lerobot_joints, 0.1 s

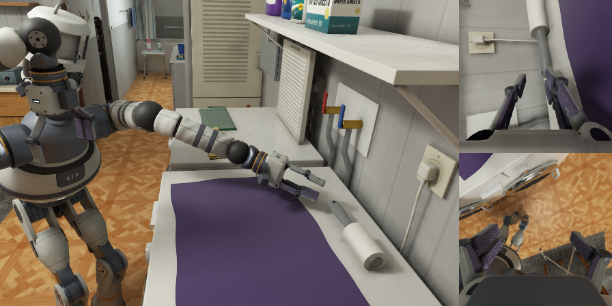R joints 170 26 77 82 -44 -108 38, 370 -121 1063, 0 0 -100, 34 -94 0, 120. L joints 137 -19 -48 67 165 -20 -24, 762 325 917, 94 25 -25, -24 -7 -97, 36. Torso joints 351. Camera 1033 -398 1375, -55 71 -44, 78 62 3
{"right_j1.pos": 169.7, "right_j2.pos": 25.6, "right_j3.pos": 76.7, "right_j4.pos": 81.6, "right_j5.pos": -43.8, "right_j6.pos": -107.7, "right_j7.pos": 37.8, "right_grip.pos": 100, "left_j1.pos": 137.0, "left_j2.pos": -19.1, "left_j3.pos": -47.9, "left_j4.pos": 67.4, "left_j5.pos": 164.6, "left_j6.pos": -19.9, "left_j7.pos": -24.1, "left_grip.pos": 30, "t1.pos": 351.1}

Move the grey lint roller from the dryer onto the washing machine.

{"right_j1.pos": 169.8, "right_j2.pos": 25.6, "right_j3.pos": 76.8, "right_j4.pos": 81.7, "right_j5.pos": -43.8, "right_j6.pos": -107.7, "right_j7.pos": 37.9, "right_grip.pos": 100, "left_j1.pos": 129.7, "left_j2.pos": -17.1, "left_j3.pos": -53.4, "left_j4.pos": 58.9, "left_j5.pos": 165.3, "left_j6.pos": -17.8, "left_j7.pos": -19.5, "left_grip.pos": 30, "t1.pos": 351.0}
